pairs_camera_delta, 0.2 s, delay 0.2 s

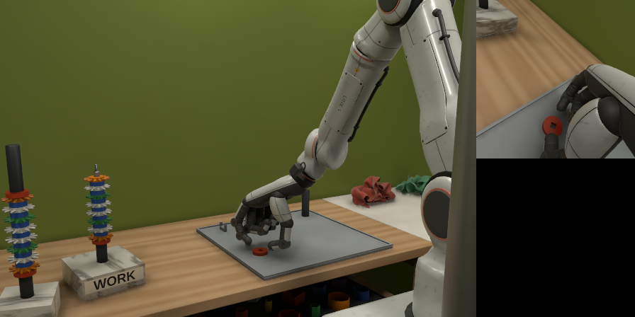R 52 218 1148, -11 99 1, -83 -10 55, 27, tips 23 33 154, 24 100 156, 8 62 106, -14 57 94, -30 55 85. Base. Camera 448, -1 -98 -19

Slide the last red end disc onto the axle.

position x=+1 y=+12 z=+2 rotation rx=+0.2 ry=+0.1 rz=-0.2 grip=+1 thumb thumb_x=+0 thumb_y=+0 thumb_z=+0 index index_x=+0 index_y=+0 index_z=+0 middle middle_x=+0 middle_y=+0 middle_z=+0 ring ring_x=-1 ring_y=+0 ring_z=+0 little little_x=+0 little_y=+0 little_z=+0 | base forward=+0 left=+0 turn_left=+0.0
